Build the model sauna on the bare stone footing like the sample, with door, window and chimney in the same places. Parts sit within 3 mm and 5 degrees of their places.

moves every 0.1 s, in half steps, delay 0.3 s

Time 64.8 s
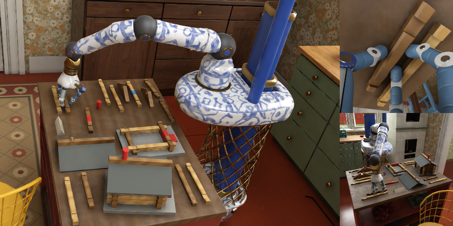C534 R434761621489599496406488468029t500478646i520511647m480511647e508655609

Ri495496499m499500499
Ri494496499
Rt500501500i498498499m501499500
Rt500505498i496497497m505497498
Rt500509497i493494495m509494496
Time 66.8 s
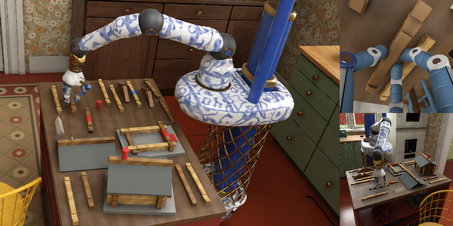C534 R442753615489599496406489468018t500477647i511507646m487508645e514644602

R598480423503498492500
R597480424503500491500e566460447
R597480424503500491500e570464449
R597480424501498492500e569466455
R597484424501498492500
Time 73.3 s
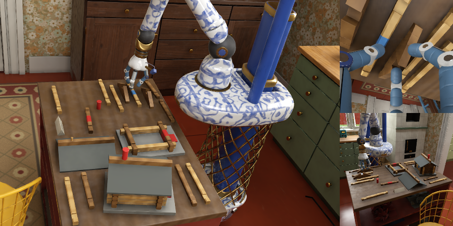C534 R504746656490599495407488465038t500473646i524513647m477513646e534608638

R501518504
hold
hold
hold
R500510500
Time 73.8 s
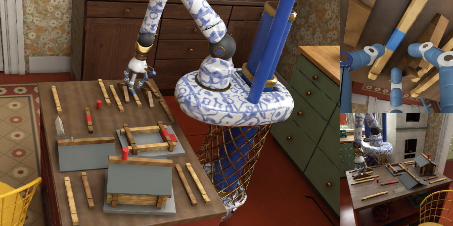C534 R504753662489599495407487465038t500473646i524513647m477513646e531614650

R499520502
R501526503
R502524501
R500522500
R500518500
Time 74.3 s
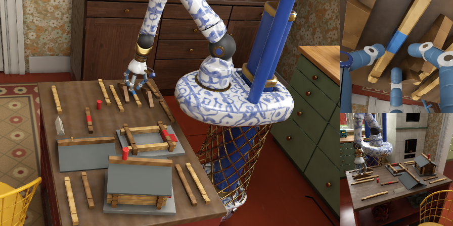C534 R504756662489599495407487465038t500473646i524513647m477513646e530615653

R500512500
hold
hold
Rt500502500i497499500m502499500
Rt500504500i495497500m504498500
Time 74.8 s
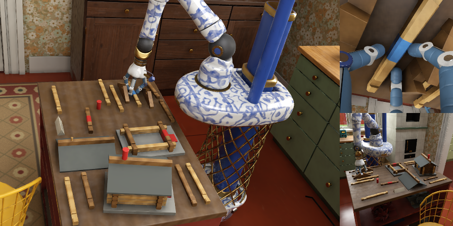C534 R504761662489599495407487465038t500473646i524513647m477513646e529619660

R498500499
Rt500504500i495497500m504498500
Rt500504500i496498500m504498500
Rt500504500m504498500
Rt500501499i497498498m502498499
Rt500504498i493495496m505496497
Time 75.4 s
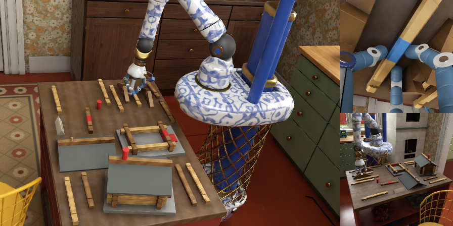C534 R504761662489599495407487465028t500478646i518511647m481511646e529619660

Rt500505497i492494495m506495496
Rt500507497i494495497
Ri497496499m504497499
Ri499496499m502497499
Ri499496499
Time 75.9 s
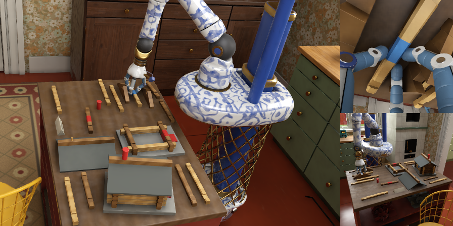C534 R504761662488599495407487465020t500479646i513509645m486509645e529619660

Rm501496499
hold
R500498500
R500486500t500506498i500495499m500496499
R500470500i501496500m499496500e503476463
R499460496500498500500t500505498e506468447
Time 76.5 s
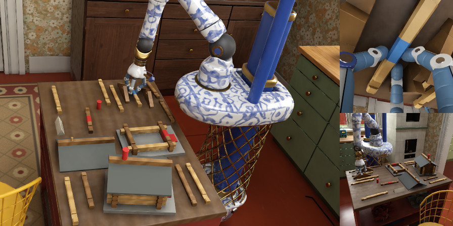C534 R504761662488599495407487465020t500479646i513509645m486509645e529619660

R502456490500494500500m498497500e510466442
R507450469503482499500i501497500e518460432
R510444442504468499500e527454420
R518448409507452498500
R522458387508438496500
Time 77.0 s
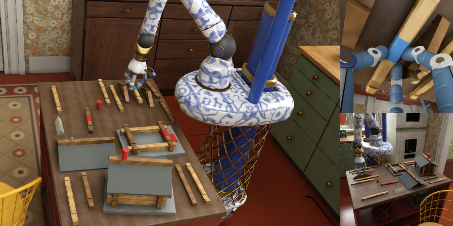C534 R504753661488599494408487463020t500478646i514508645m486509645e531614651

R525474373508430495500
R524488368508428495500
R525494366506428494500
R525496366505426493500
R524496368504426495500
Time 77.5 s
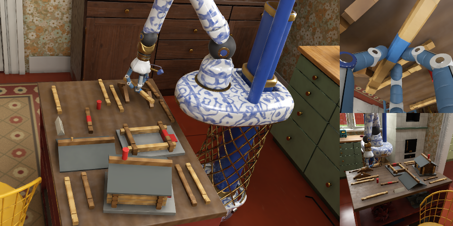C534 R509742638492600496433492426021t500478646i514508646m485509645e539603628

R524498368502428494500
R523500377502432494500e530510424
R521506389502440494500e522514433
R517516411499450496500e508520450
R511524434499464497500e494522464
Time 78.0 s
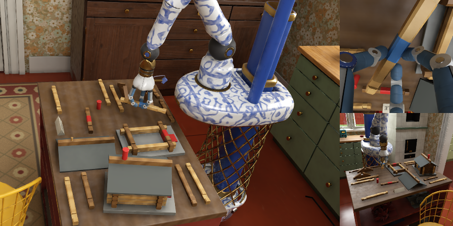C534 R516741604499600499492499400021t500478646i514508646m485509645e546602605

R505528462499478497500e482522479
R502528484e478520490
R501518498e484512498
R500506500e493504502
Re497500501
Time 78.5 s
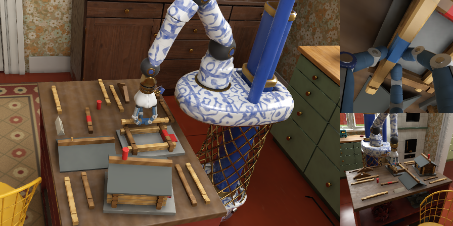C534 R520745584502600501532500405021t500478646i514508646m485509645e548607592

hold
hold
R500502500498498499500
R500506500499498497500
R498506499499498497500
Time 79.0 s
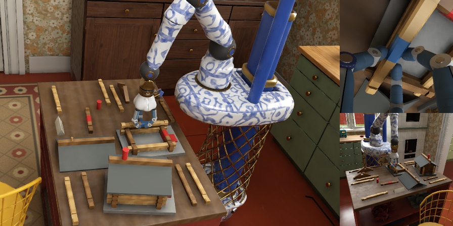C534 R520748583503600500532499405021t500478646i514508646m485509645e546609592

R500506500
R500504500
R500504500
R500504500
R500504500
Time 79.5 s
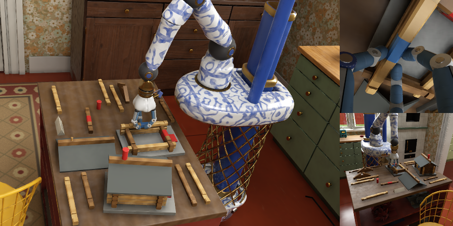C534 R520749583504600499534498406021t500478646i514508646m485509645e544610592

hold
hold
hold
R500500500
R502502501t500504499m499498500
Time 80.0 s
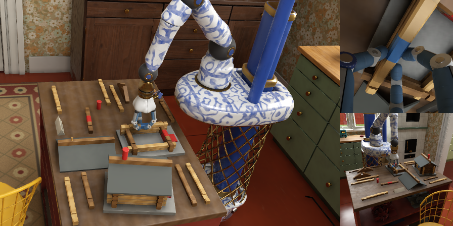C534 R520750583504600499534498406021t500478646i514508646m485509645e543611592

Rt500501500i500499500m500499500
Rt500499500i501500500m499500500
Rt500499500i501501500m499501500
Rt500498499i503501500m498501500
Rm497501500
Rt500499500m498501500
Ri503502500m497501500
R500498500t500501501i504502501m497502501
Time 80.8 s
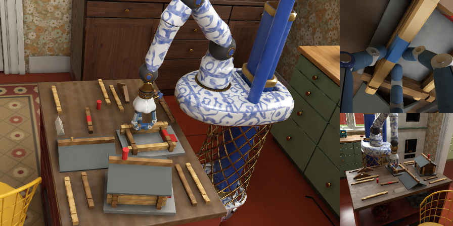C534 R520750583504600499534498406024t500476646i515509646m484510645e543611592

R500486500500502500500i504502501
R497472503500504500500t500498500i505503501m495503501
R487464519500512500500t500497500
R474466537502524501500i503502500
R455480565502544501500i502501500
R439494586502560501500
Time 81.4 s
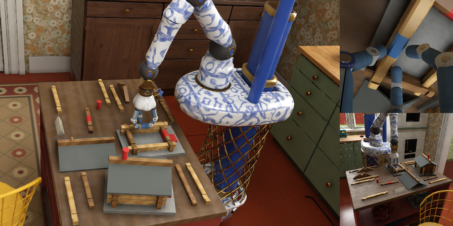C534 R520747584504600499532498405033t500475647i521512647m479512646e545609593

R427504601502568501500e458518527
R423508606502570501500
R425510607504572501500
R425510609504574501500
R425512609504572501500
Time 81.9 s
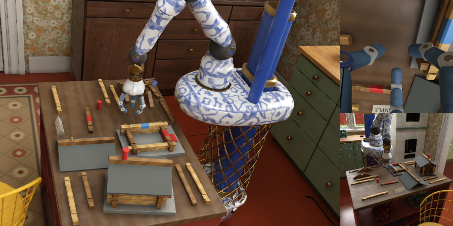C534 R506744603503600499485499401038t500473647i523514647m477514646e541608600

R425514607501572503500
R429516602501568503500e448550526
R434518595501564503500
R443518582501554503500
R455518567501544503500
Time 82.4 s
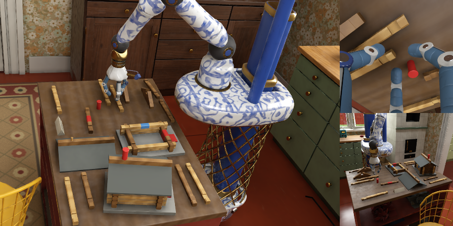C534 R486747631502600499428501431038t500473647i523514647m477514646e527617608

R469520544501530503500
R482522526501518503500
R492514510
hold
hold
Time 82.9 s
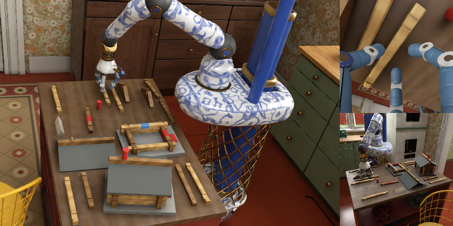C534 R473752648501600499406501465038t500473647i523514647m477514646e517629615

R500500500
R500504500
R500518500
R500532500t500503500i498498500m502499500
R500536500t500505500i496497500m504498500
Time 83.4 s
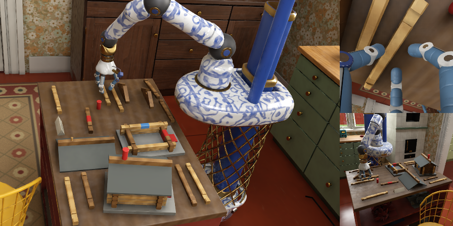C534 R473754649500600499406500466038t500473647i523514647m477514646e516631615

R500528500t500505500i496497500
R503516499t500505500i495498500m504498500
Rt500505500i495498500m504497500
R500500500
Rt500503498i496497498m503498498
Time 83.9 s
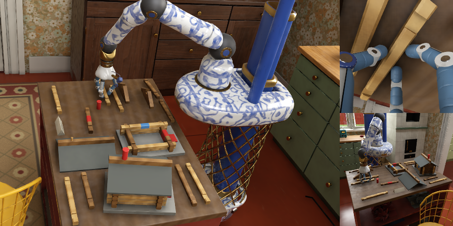C534 R473761649500600499406500466030t500478647i520511647m480512646e513635617

Rt500506497i493495496m507496496
hold
Rt500508497i494495497m505495498
Ri497495498
Rt500508497m502495499
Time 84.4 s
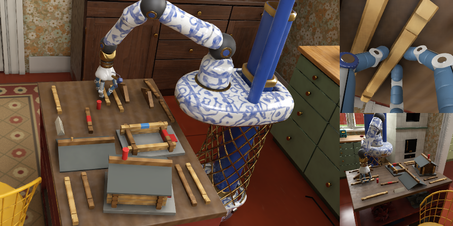C534 R473761649500600499406500466022t500480646i515510646m485510645e513636617

hold
R500498500t500507497i499495499m501495499
R500486500i497496498m503497498
R503472497t500506498
R512464485500494500500m502497499e518474479
R522464470501486498500i498497499e525466473
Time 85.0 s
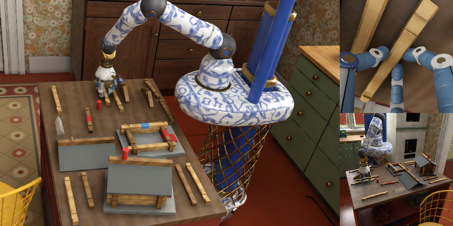C534 R473761649500600499406500466020t500480647i514510645m486510645e513636617

R536464447502474501500m501497499e535452468
R552464427502462501500
R566466411502454501500t500505498
R571470402503450499500
R573472399503450499500
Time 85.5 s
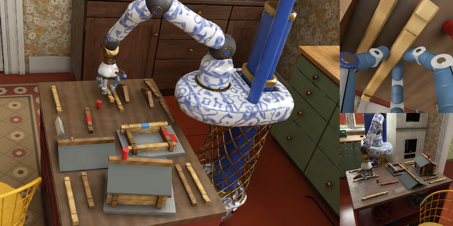C534 R477753643500600500410500457020t500480647i513510645m486510645e519627612

R573474399503450499500
R575474399501448498500e569460457
R575474397501448498500
R575476397503448499500
R573478399503450499500
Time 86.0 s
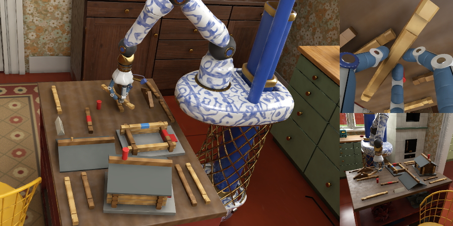C534 R495745618499600502436500423020t500480647i513510645m486510645e535612602

R575484397503450499500
R575492397503448499500
R573502397503448499500
R573508399503450499500
R567514407503454499500e546512455
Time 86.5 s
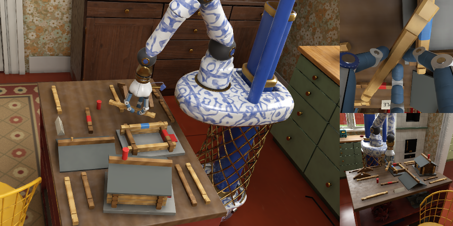C534 R515739592498600503478503402020t500480647i513510645m486510645e554604592

R560518417501458498500e539516457
R547522434501466498500
R534524453501476498500
R520526473501486498500
R509526488
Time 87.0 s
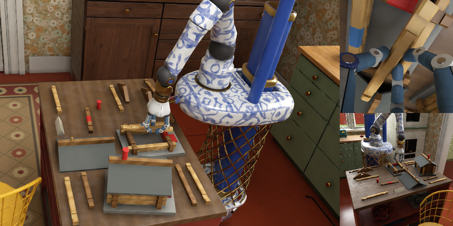C534 R533742568496600505522506403020t500480647i513510645m486510645e568606580

R501518498
hold
hold
hold
R499502502
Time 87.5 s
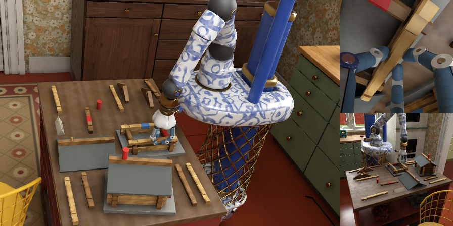C534 R538748561497600505533506406020t500480647i513510645m486510645e568611574

R501506503498498499500
R501506503
R499506502
hold
R500504500
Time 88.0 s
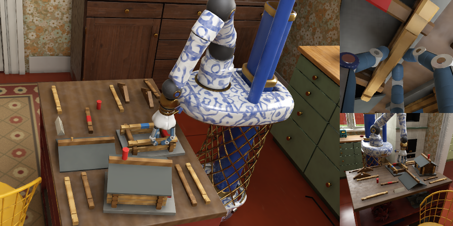C534 R538749561497600505533506406020t500480647i513510645m486510645e567611575

R500504500
R500504500
hold
R500500500
hold
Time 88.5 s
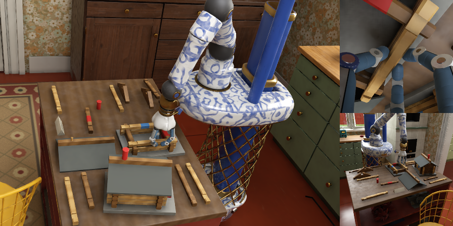C534 R538750561497600504534505406020t500480647i513510645m486510645e566612574

R500500500
hold
R500500500
R500502500
Rt500503498i501498499m499498500
Rt500499499i505500500m495500501
Rt500496500i507502502m493502502
Rt500496500i507502502m493502502
Ri506502501m494502501
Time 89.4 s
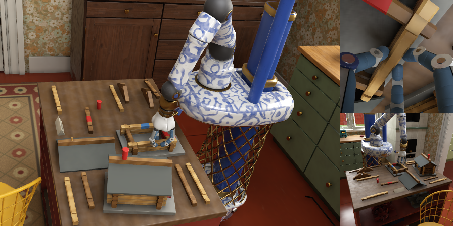C534 R538751561497600504534505406020t500480647i514510645m486510645e565612574

R500496500t500499500i502501500m498501500
R498484499500502500500
R493472502500504500500t500497500i502501500m498501500
R477464511500514500500
R456464520500528500500
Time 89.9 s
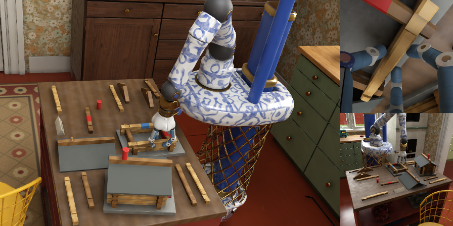C534 R538750561497600504534505406033t500475646i521512646m478512647e565612574

R426470535497546501500
R402480548497562501500
R385486554496572501500
R380490557496576501500e445522506
R379496559497578501500
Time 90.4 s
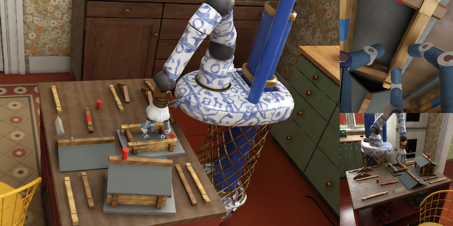C534 R529742565498600504515504401038t500473646i523513647m477513647e565608579

R380504557497576501500
R382518557497576501500
R384530556497574501500
R389536554497570501500
R395536549497566501500
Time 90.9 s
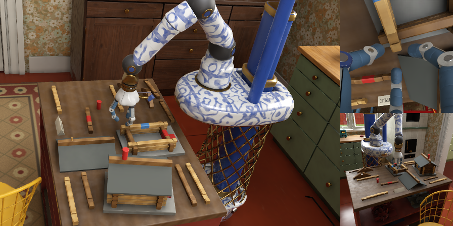C534 R499741579500600502449502414038t500473646i523513647m477513647e549615581

R410530544497558501500
R428526534499546502500e454560509
R452524521499530502500e469548504
R471524511499518502500
R487516506
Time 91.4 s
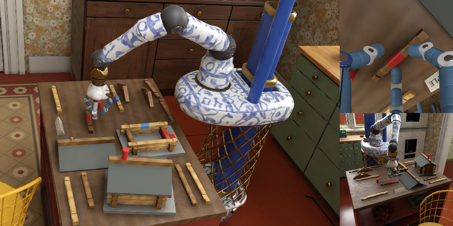C534 R471749592502600501409502459038t500472646i523513647m477513647e530633583

R497506503499502502500
R500500500
hold
R500502500
R500518500
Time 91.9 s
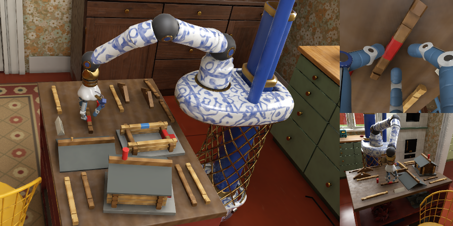C534 R463754595501600500403501474038t500472646i523513647m477513647e525640584

R500534500t500502500i498499500m502499500
R500536500t500505500i496498500m504498500
R500528500
R500516500t500505500i496498500m504498500
Rt500505500i496497500m504497500
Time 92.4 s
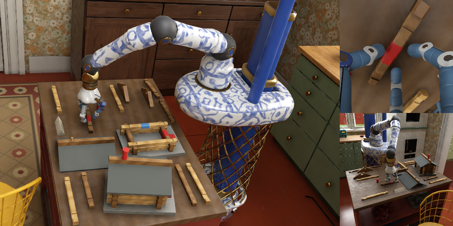C534 R463758595501600500403501474037t500473646i523513647m477513647e524643584

Rt500501500i498499500m502499500
Rt500504498i495497497m505497497
Rt500506497i492495496m508495496
Ri493495496
Rt500507498i495496498m505496498
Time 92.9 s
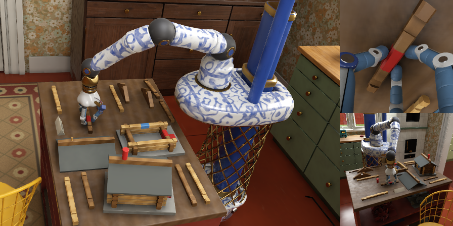C534 R463761595501600500403501474027t500479647i518511647m482511647e523645584

Ri498496499m502496499
Rt500507497m501496499
Ri499495499
R502496501
R502484501t500505498i500495499m500495499
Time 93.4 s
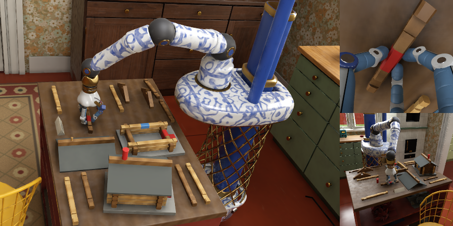C534 R463761595501600500403501474020t500480646i514510645m486510645e523645584

R502470501i497497499m502497499
R510458497i498498499
R523452495t500505498
R548444490i499497499
R574440482501498498500e561430479
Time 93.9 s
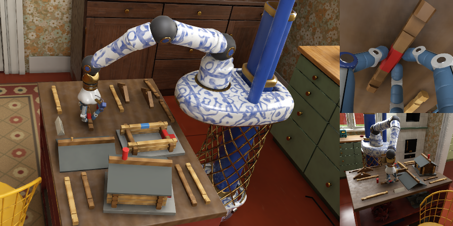C534 R464757595501600500403501474020t500479646i514509645m486509645e524643584

R600444476501496496500e576426477
R615452476501496496500e583426481
R624464474501496496500
R627476473502496494500
R627488471504496495500
